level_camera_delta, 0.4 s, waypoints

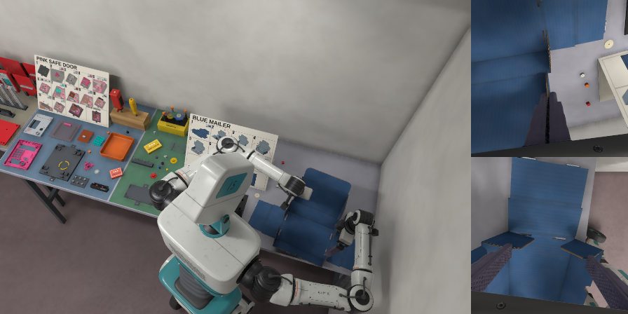R 446 1600 607, -21 98 5, -43 -5 -90, 128. L 293 1527 797, 18 91 38, -90 0 43, 2. Base. Camera 1696, 2 84 54, 100 -2 0

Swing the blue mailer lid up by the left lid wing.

R500506500500499499501 L500502500500500500523 B500500500
